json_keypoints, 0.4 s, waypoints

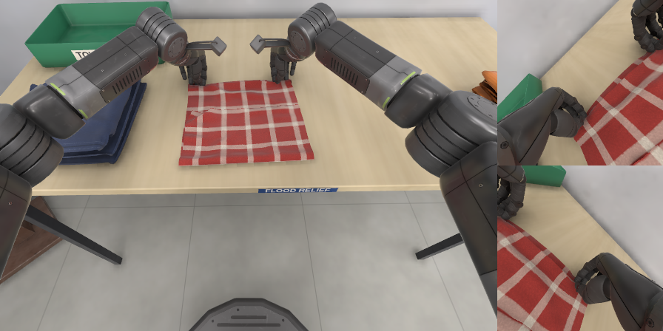R 738 -80 15, 4 1 -100, 97 23 4, 0, tips 15 47 121, 20 58 125, 4 59 125, -12 53 122, -27 55 109. L 723 136 14, 4 0 -100, -99 12 -4, 0, tips 15 -51 120, 21 -56 125, 4 -54 123, -13 -53 122, -28 -55 109. Base. Head 0 46. Camera 158 1 445, 56 0 -83, 0 -100 0
{"right": {"points": [733.0, -80.6, 134.6, 728.1, -82.1, 14.3, 747.6, -77.6, 15.1], "thumb": [15.2, 47.5, 120.8], "index": [20.1, 57.8, 125.2], "middle": [4.2, 58.7, 124.9], "ring": [-12.2, 53.3, 121.6], "little": [-27.5, 55.2, 109.4]}, "left": {"points": [718.6, 135.3, 134.3, 713.2, 136.7, 14.0, 733.1, 134.4, 14.8], "thumb": [14.9, -50.7, 119.7], "index": [21.4, -56.0, 124.7], "middle": [4.1, -53.9, 123.3], "ring": [-12.6, -53.0, 121.7], "little": [-28.1, -54.9, 109.1]}, "base": [0.0, 0.0, 0.000], "head": [0.002, 0.800]}

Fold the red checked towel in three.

{"right": {"points": [731.9, -81.4, 138.2, 726.4, -83.3, 17.9, 745.9, -78.8, 18.6], "thumb": [18.3, 68.6, 110.1], "index": [20.0, 40.8, 118.2], "middle": [4.7, 49.7, 121.2], "ring": [-12.2, 52.3, 121.6], "little": [-27.5, 54.2, 109.4]}, "left": {"points": [718.4, 135.3, 136.7, 712.3, 137.2, 16.5, 732.2, 134.8, 17.1], "thumb": [18.0, -67.7, 110.7], "index": [19.6, -40.2, 118.8], "middle": [4.1, -49.9, 121.2], "ring": [-12.6, -51.7, 121.7], "little": [-27.1, -53.9, 109.1]}}
